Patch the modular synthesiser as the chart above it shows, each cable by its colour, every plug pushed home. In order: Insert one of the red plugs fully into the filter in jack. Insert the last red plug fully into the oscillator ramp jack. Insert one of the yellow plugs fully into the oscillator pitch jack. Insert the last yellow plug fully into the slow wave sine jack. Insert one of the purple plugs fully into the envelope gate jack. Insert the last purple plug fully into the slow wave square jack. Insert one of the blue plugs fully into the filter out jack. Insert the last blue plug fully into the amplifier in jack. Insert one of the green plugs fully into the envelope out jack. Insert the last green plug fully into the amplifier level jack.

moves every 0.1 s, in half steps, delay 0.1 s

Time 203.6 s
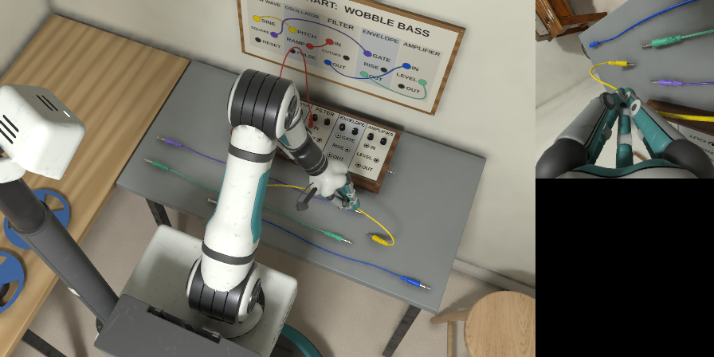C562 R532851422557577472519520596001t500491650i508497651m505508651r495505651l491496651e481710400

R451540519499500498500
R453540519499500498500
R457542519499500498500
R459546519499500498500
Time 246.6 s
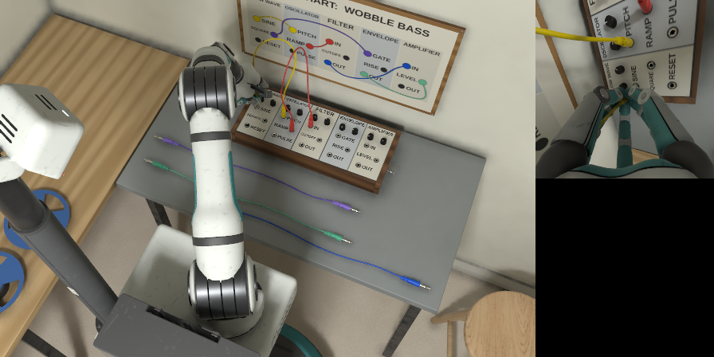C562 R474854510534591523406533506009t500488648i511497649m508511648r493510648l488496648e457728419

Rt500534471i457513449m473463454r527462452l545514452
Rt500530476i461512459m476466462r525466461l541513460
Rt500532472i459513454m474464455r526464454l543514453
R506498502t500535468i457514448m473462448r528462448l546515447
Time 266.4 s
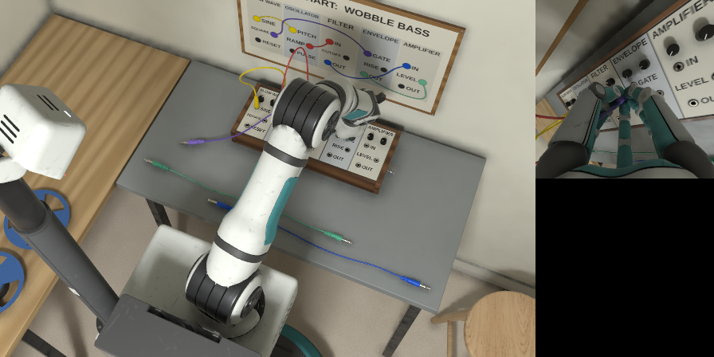C562 R531856483489591540462533414009t500484647i511496648m507509648r494508648l487495648e500721402

Rt500525484i465512472m478471472r521472468l534512473
Rt500537470i454516448m471462449r527463442l546516450
Rt500538465i453517441m473461444r528462436l547516443
Rt500538466r528462439l546515444
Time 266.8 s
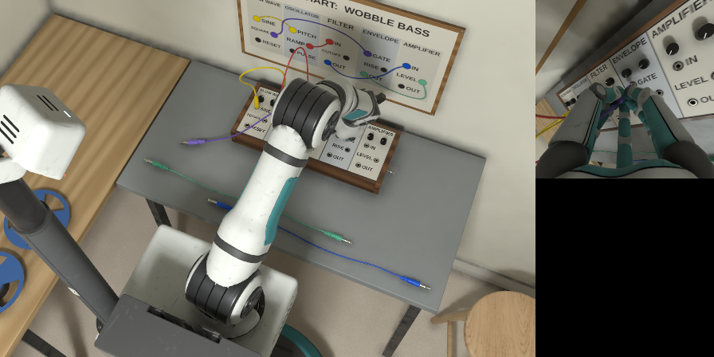C562 R531856482489591539462533414004t500486647i509496647m504507646r495506648l489497647e500721402

R497500503t500537467i454517442r527462441l546514445
R497502503
R497510503501500498500m472462445
R497518503499500496500
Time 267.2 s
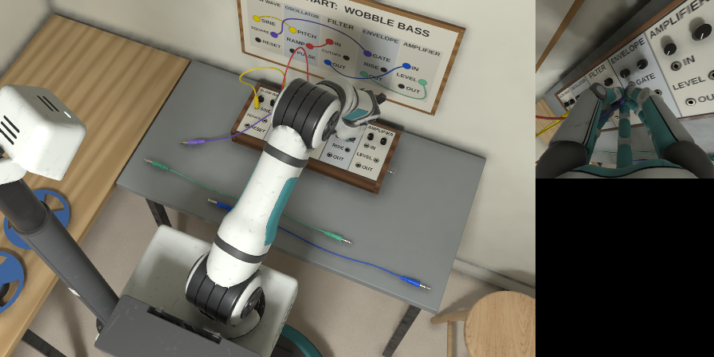C562 R532856482490592539462532413003t500486646i508496647m505506646r495506647l490497646e500721402

R497524503499500496500
R497528503499500496500
R497536503499500496500
R497542503499500498500
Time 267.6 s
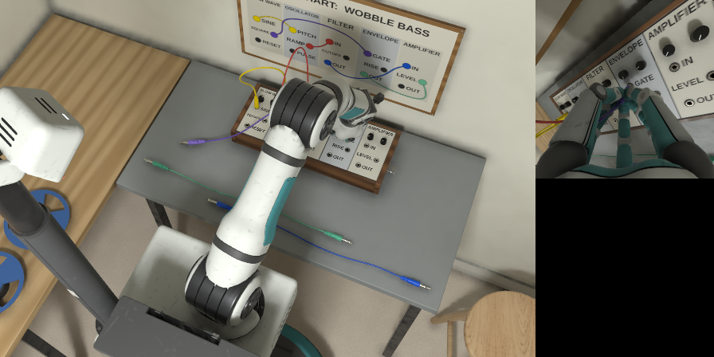C562 R532857482494593537463533413003t500486646i508495647m504506645r495504647l490497646e499722403

R498544501
R498532501
R498530499
R498528499
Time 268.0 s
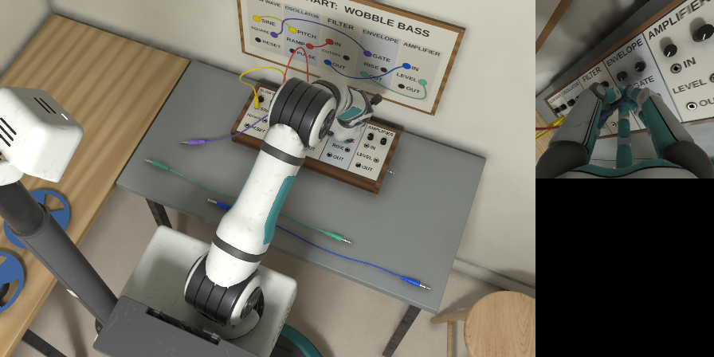C562 R531859482496593536463532413003t500486646i508495647m504506645r495504647l490496646e499723404

R498522499
R498516499
R498514499
hold
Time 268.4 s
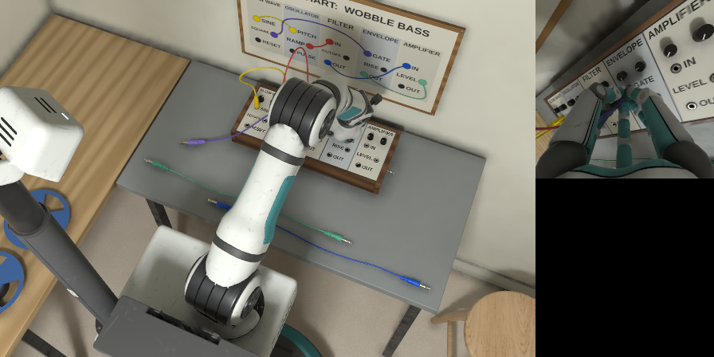C562 R531859482495593536463532413003t500486646i508495647m504506645r495504647l490496646e499723404

hold
R501508498t500536468i455517445m473463448r527465446l545515447
R501500496500500500500t500525480i467513465m481473468r520474465l534511467
R499500496t500502495i496503491m498497493r503499491l506502492
R499500496t500486500i517496500m512515501r489517499l485495500
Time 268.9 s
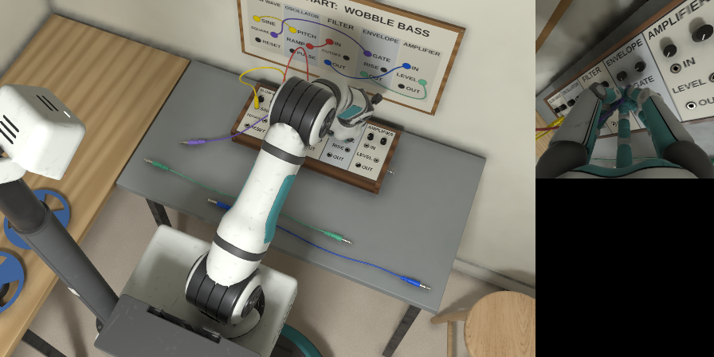C562 R531859483495593535463531412003t500486646i508496646m504506645r495505646l489497646e499723404

R500496494t500484501i521495501m513517503r488518501l482494501
R500490494t500484502i522494502l481493502
R500484492t500494501i510497501l491497501
R501476490t500500501i502499501l498499501
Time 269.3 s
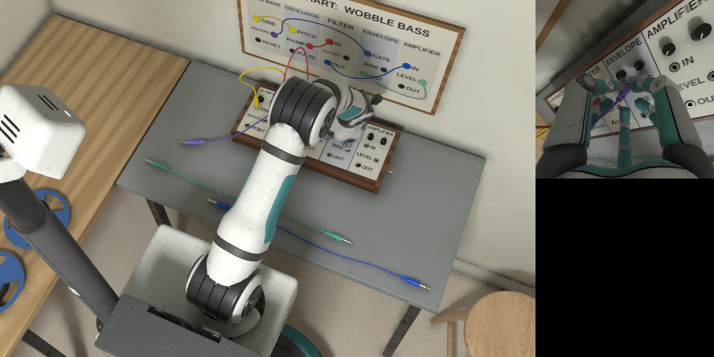C562 R531859482495593536463532413040t500469646i528491646m516521647r484522646l472491646e499722404

R504464480
R503456470499502502500t500502500
R491456462500516508500l501500500
R471462458497532518500
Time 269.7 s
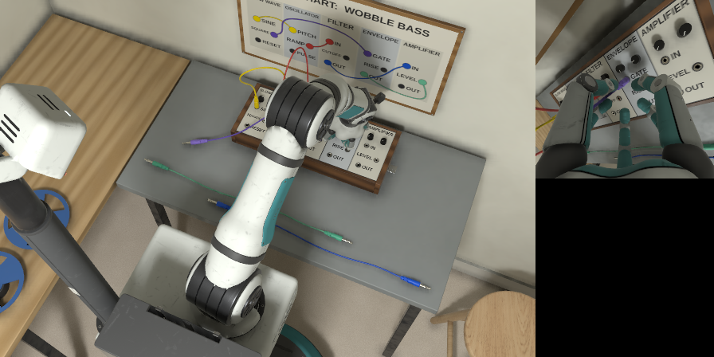C562 R531851477495593536461531413042t500471647i528491647m517523647r483523646l472491647e497716399

R454466459495540525500
R444466465494542527500
R432472476491544529500
R420480489490542533500
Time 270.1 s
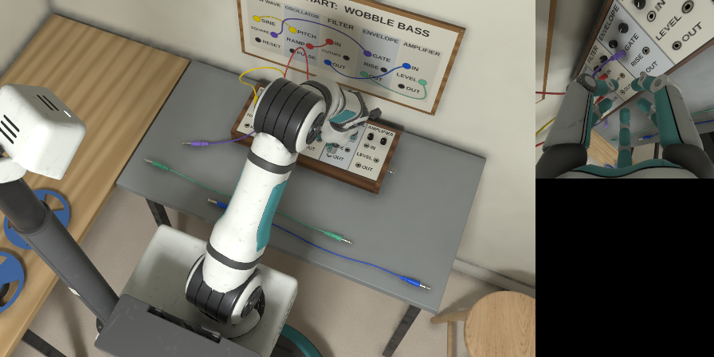C562 R521843469489593535432519429042t500471647i528491647m517523647r483523646l472491647e493708392

R412488503490540533500
R411492513488540532500
R409498517486540533500
R409500519484540533500
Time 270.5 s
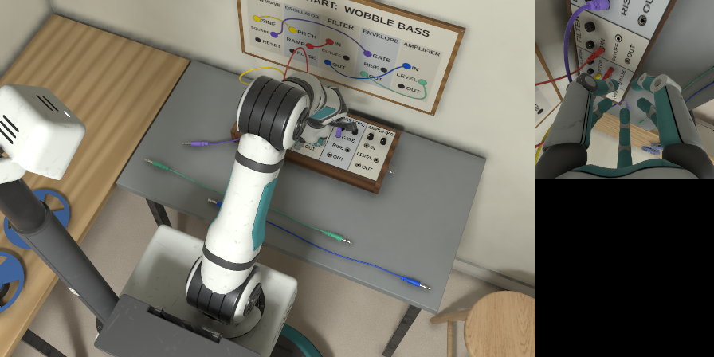C562 R501841471477592533412495453042t500471647i528491647m517523647r483523646l472491647e486705392

R410500523482540532500
R411500526482538532500
R410502528481538530500
R410504528479538529500
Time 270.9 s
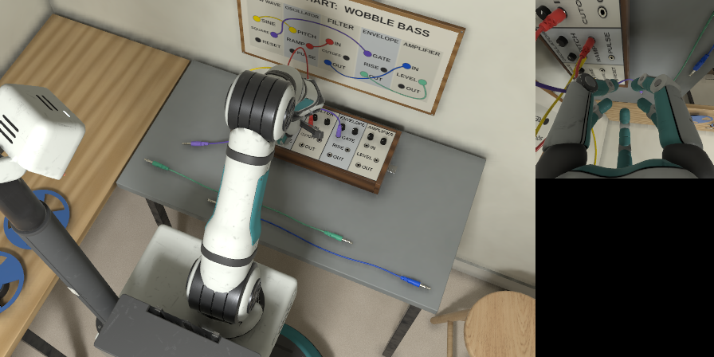C562 R481842476465589529406469483042t500471647i528491647m517523647r483523646l472491647e481706396

R411506526478538531500
R411506526476538531500
R410508528475538528500
R412510528473536527500
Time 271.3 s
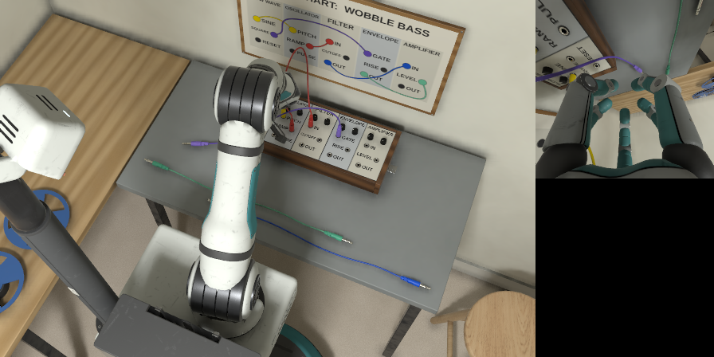C562 R461844482454585525415450516042t500471647i528491647m517523647r483523646l472491647e476710402

R415514527471536527500
R417518526469534526500
R422528525470534524500
R432538524468534522500
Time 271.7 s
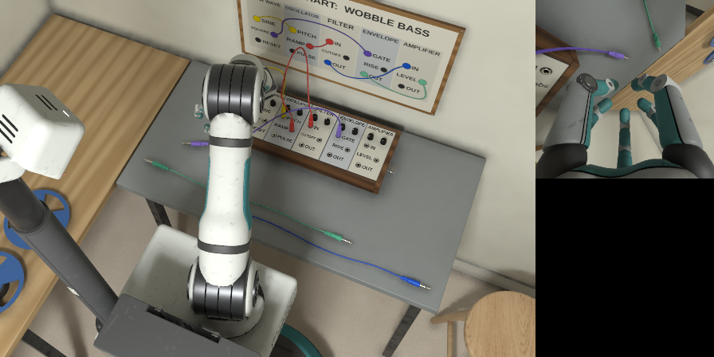C562 R442848489444581520434443549042t500471647i528491647m517523647r483523646l472491647e470717410

R449538518472528519500
R466534511479520515500
R480522504489512509500
R491510502494508505500
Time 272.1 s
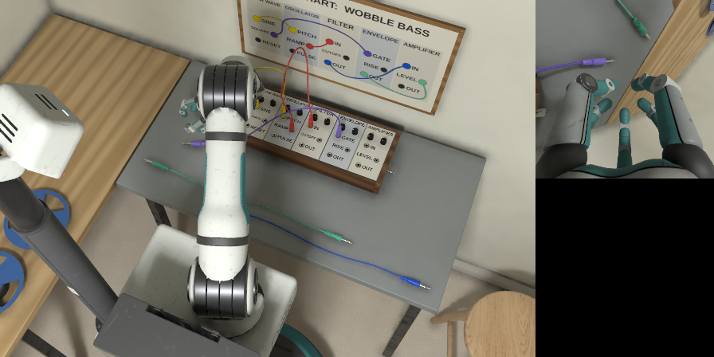C562 R431856492438577516453447570042t500471647i528491647m517523647r483523646l472491647e466727418

R496502499
R499500498
hold
hold
hold
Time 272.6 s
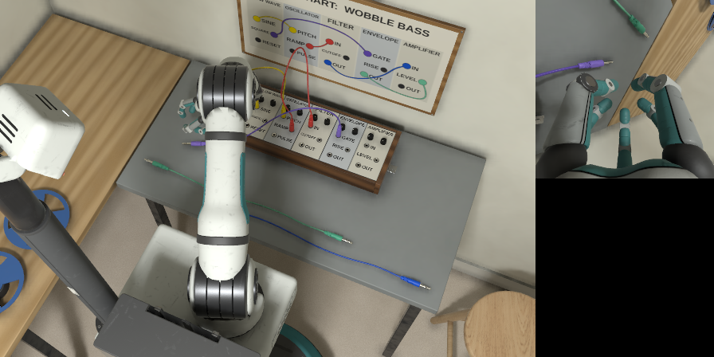C562 R430857493438576516455448572042t500471647i528491647m517523647r483523646l472491647e465728419

R501514490499502498500
R501534484497504495500
R499556483498506493500
R498568485498506493500
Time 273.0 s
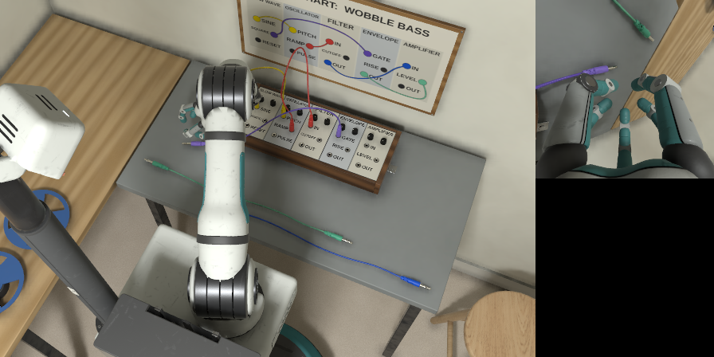C562 R430862491440578516455450574042t500471647i528491647m517523647r483523646l472491647e465730420

R499562489499504496500
R502544494
R501526496
R501514498
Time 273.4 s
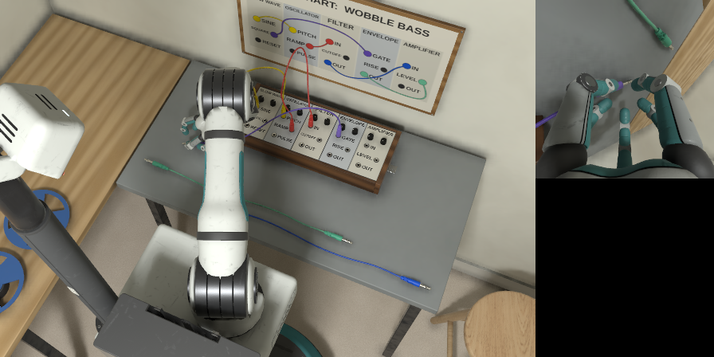C562 R430875489442580517455452575042t500471647i528491647m517523647r483523646l472491647e464737424

hold
hold
hold
hold
R501504498t500502500i498501500m498498500r501499500l502501500
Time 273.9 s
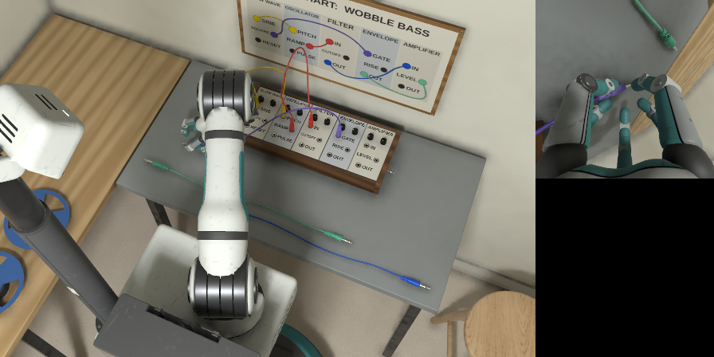C562 R430876489442580517455452575042t500471647i528491647m517523647r483523646l472491647e464738424

R503508497t500505500i495502500m496495500r503496500l505502500
R503508497t500508500i491503500m494493500r505494500l508503500
R502506499t500510500i489503500m493491500r506492500l510503500
R501504498t500511500i489504500m493490500r507491500l511503500
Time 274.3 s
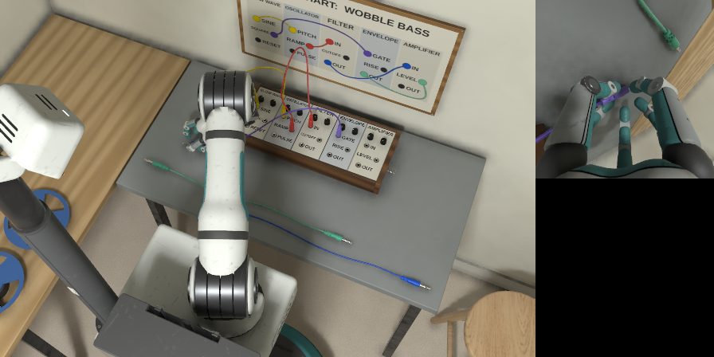C562 R430878489442580517455452575030t500477647i522493647m513518647r486520647l477493647e464740425

Rt500499500i491503499m496495499r507490500l500499499
Rm496494499r503496500
Ri495501499r503495499
Rt500510496i492503495m494492495r504493495l513503495
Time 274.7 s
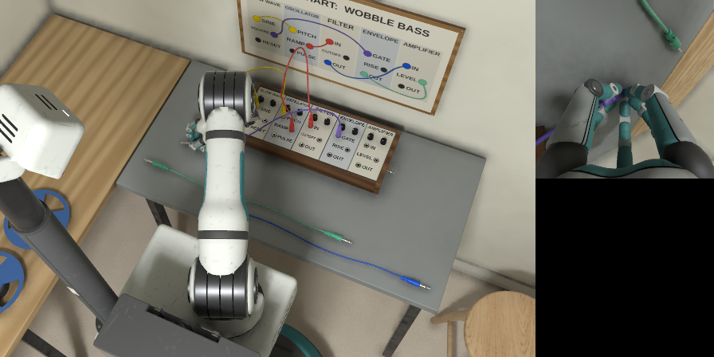C562 R430878489442580517455452575016t500479647i512496647m508511647r492511647l478494647e464740425

Rt500518493i484505489m490486488r510486489l523507490
Rt500522489i478508483m486481482r514482483l529509484
Ri481508485r513485485l526502485
R501488498i482508486m488484486l526499485
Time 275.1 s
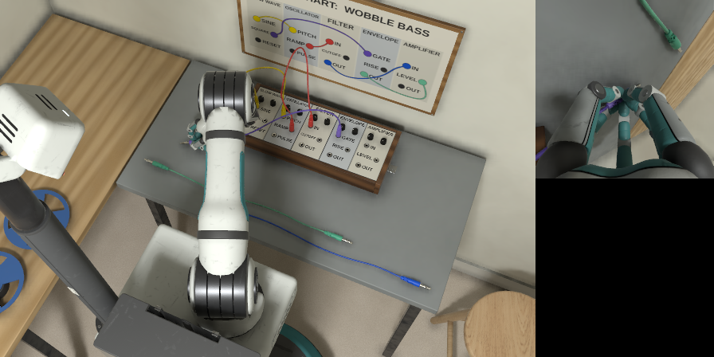C562 R430878489442580517455452575005t500485646i507496644m505506644r494507644l483501645e464740425

R499478498r512485486l525498486
R499464498
R501454496
R501446498
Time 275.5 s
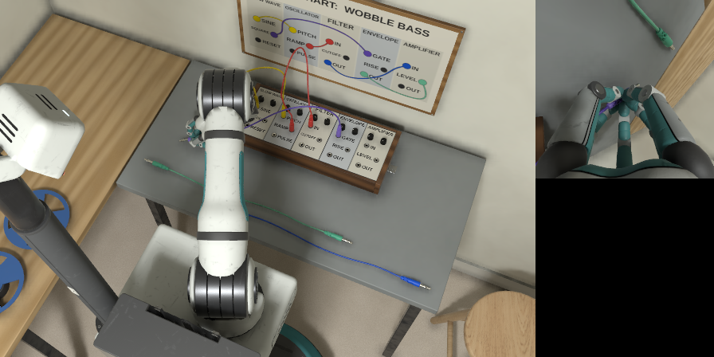C562 R430873490442580518456451575005t500485646i507495643m505506643r494506644l483501645e464737424

R501444498l525497486
R501452498
R501466496l526496486
R501482496
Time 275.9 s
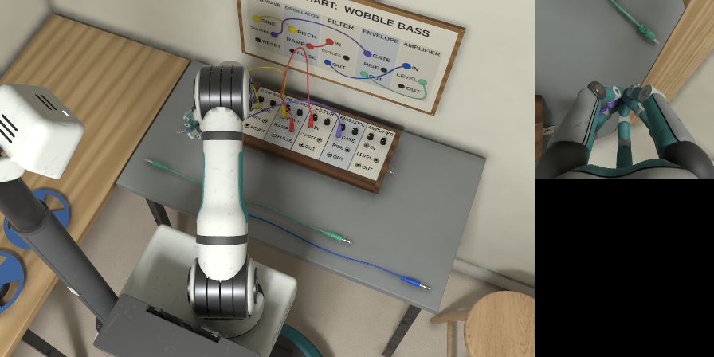C562 R430863489442580518456451575005t500485646i507495643m505506643r494506644l483501645e464729420

hold
hold
Rl526495486
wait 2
Rl526494486
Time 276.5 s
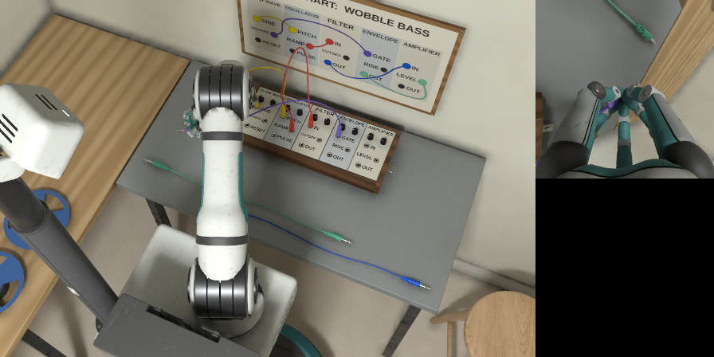C562 R430861489442580517456451575005t500485646i507495643m505505643r494506643l483500646e464728419

hold
R503492497503498497500
R507482498509498490500
R513468498518496480500r512486487l527493485
R522454496528492471500
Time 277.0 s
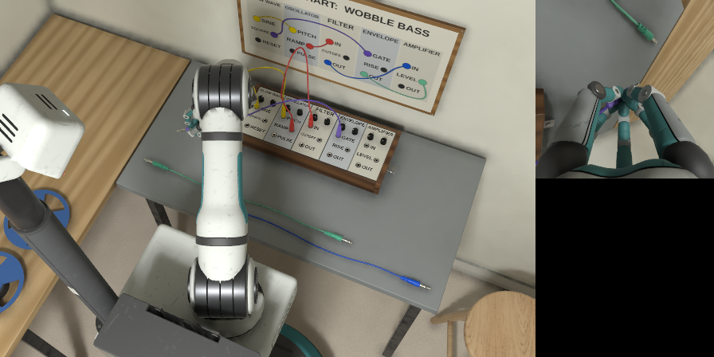C562 R431860490445581519453451573004t500485646i507495643m504505643r494506643l483500646e463726417

R534450498532490464500
R546458501530490461500
R553470503527492458500
R559478505526492455500
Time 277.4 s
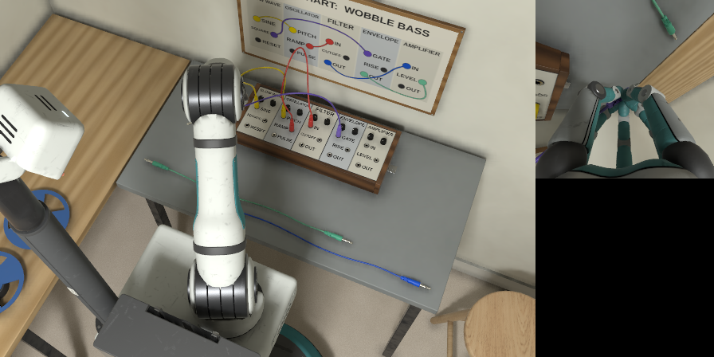C562 R438851490464587534436450559004t500485646i506495643m504505643r494505643l483499646e461714408

R557482504521492456500
R551488503514492460500
R544490505513494464500
R538492507512494468500
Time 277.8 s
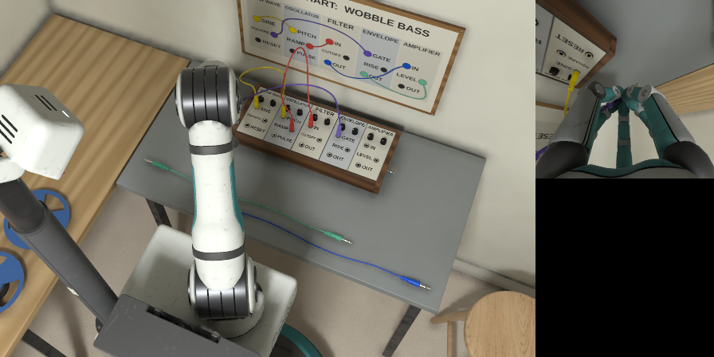C562 R451847492489588546419465547004t500485646i506495643m504505643r494505643l483499646e459709403

R532494503506496473500
R531496501503496476500
R532496499501496475500t500518489l527492485
R537498503501496469500
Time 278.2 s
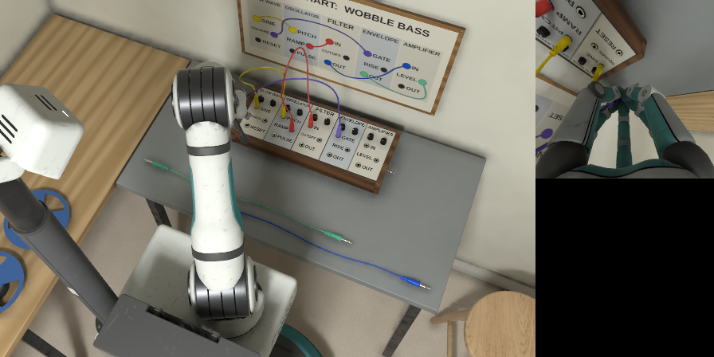C562 R459846494506586551411480542004t500485646i506495643m504505643r494505643l483499646e458708402

R548498506502496459500
R554504508499494454500
R553514510493492452500
R544524507490494455500
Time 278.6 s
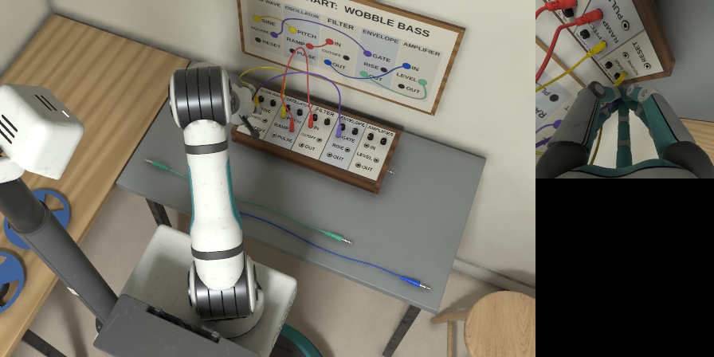C562 R469846495527581552408506539004t500484646i506495643m504505643r494505643l483499646e456711405

R530526505492496464500
R518520501495496475500
R510512501496498486500
R504504499498500493500
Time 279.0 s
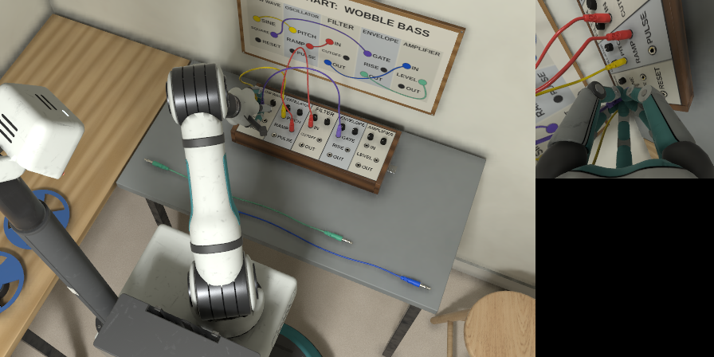C562 R477851497546575548412533533004t500484646i506495643m504505643r494505643l483499646e454718411

Rl527491485
hold
R502498499
hold
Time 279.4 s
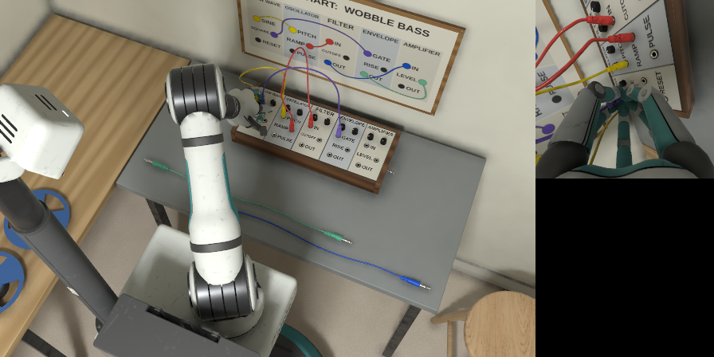C562 R477852497548574547413536533004t500484646i506494643m504505643r494505643l483499646e453719412

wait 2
R501500496
R501504496
R501508496499500502500
R501510496
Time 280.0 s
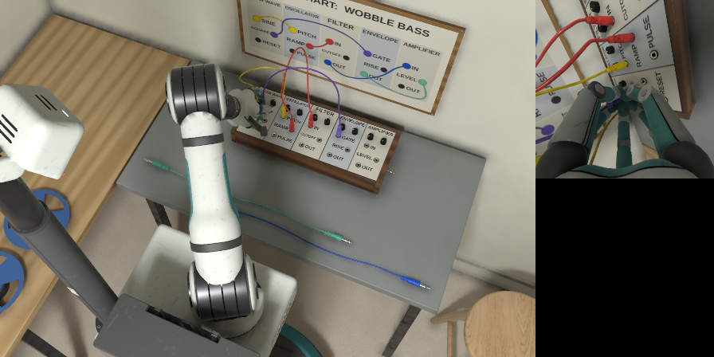C562 R478853497548574547413536533004t500484646i506494643m504505643r494505643l483499646e453720413

R501510496499500502500
R501510498
R501508498
R501508498
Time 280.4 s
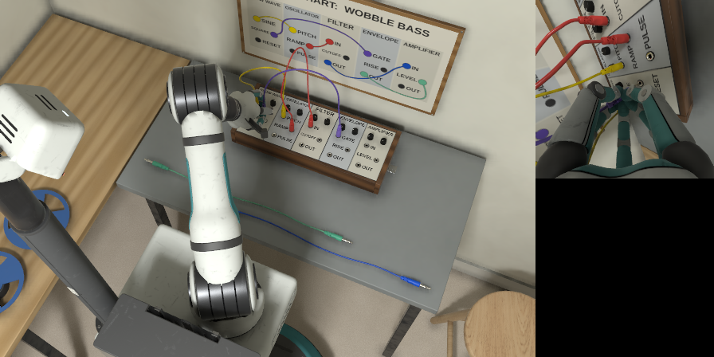C562 R478855497547575547412535533004t500484646i506494643m504505643r494505643l483499646e453721414

R501506498
R501506498
R502506499
R502508499
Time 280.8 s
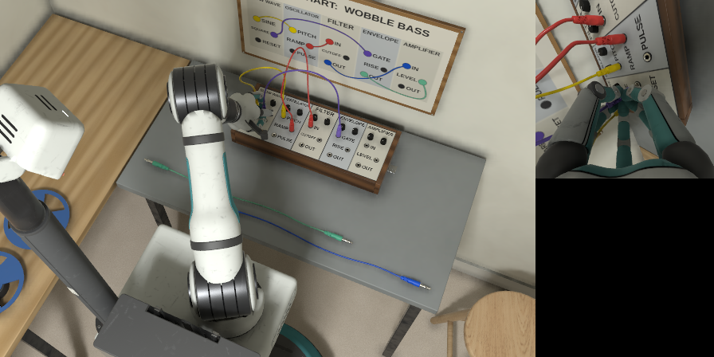C562 R477857497547575547412535533004t500484646i506494643m504505643r494505643l483499646e453723415

R501508498
R501512498
R501514498
hold
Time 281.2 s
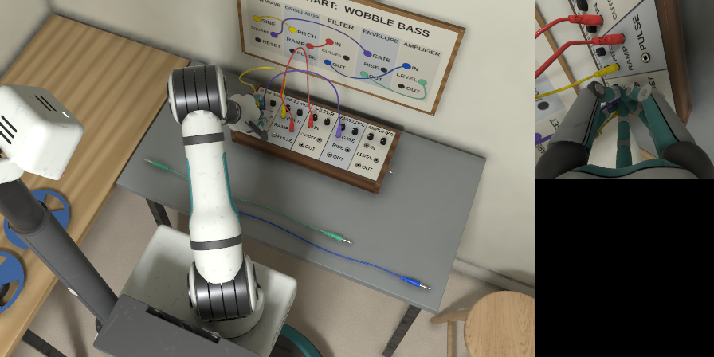C562 R477859497548574547412535533004t500484646i506494643m504505643r494505643l483499646e453724416

hold
R502502499t500516490i486508489m491488489r511489489l524492487
Rt500507496i494503496m496495496r505495496l510499496
R504502499t500499500i501500500m500501500r500501500l500500501
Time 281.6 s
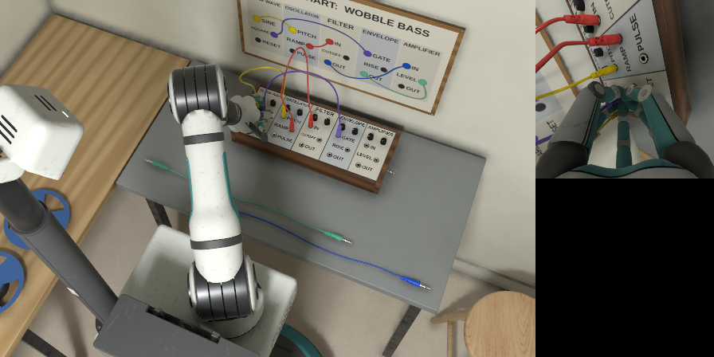C562 R478860497548574547412535533004t500484646i506494643m504505643r493505643l483499646e453725416

R506502502l499500500
R506502502i501500500m500500499r500501500
R506500502498498501500t500500499m500500499r500500499l500499499
R506494502487488502500t500498499i502500499m501501499r499501499l499498499
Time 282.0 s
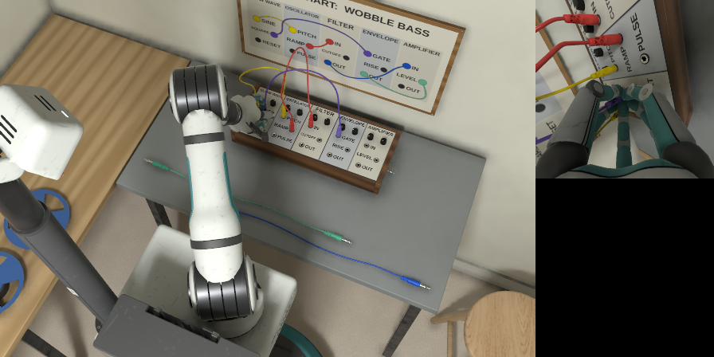C562 R478860497547574547412535533009t500482647i508493644m506507644r492507644l480499647e453725417

R508488502475478505500t500494500i508498501m504506501r495507501l496496500
R508484502473474507500t500492500i514498502m506509502r493512502l495494500
R506484500475476505500t500495500i516498503m506510502r493512503l497495500
R504486499478478504500t500499500i510500502m505507502r497507502l500497500
